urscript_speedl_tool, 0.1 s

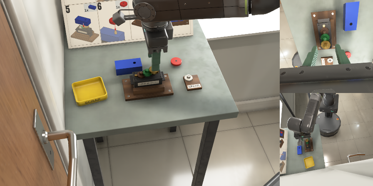R 26 629 669, 0 100 1, -15 -1 99, 44. Camera 739, -1 75 66, 100 2 0

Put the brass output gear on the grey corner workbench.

speedl(in_tool([0.000, 0.000, 0.000, 0.00, 0.00, 0.00]), a=5)
rq_move(153)
